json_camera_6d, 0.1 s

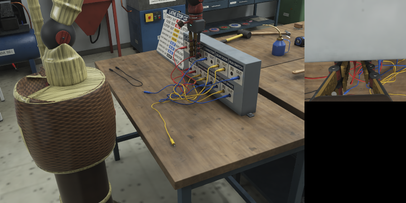R 222 -244 1530, 7 87 48, 37 42 -83, 26. Base. Camera 716, -7 -88 -47
{"arm": {"position": [0.222, -0.244, 1.530], "rotation": [0.926, -0.236, 0.294, 0.370, 0.424, -0.826], "gripper": 0.026}, "base": [0.000, 0.000, 0.000]}

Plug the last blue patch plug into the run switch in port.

{"arm": {"position": [0.219, -0.248, 1.527], "rotation": [0.926, -0.236, 0.294, 0.370, 0.424, -0.826], "gripper": 0.026}, "base": [0.000, 0.000, 0.000]}
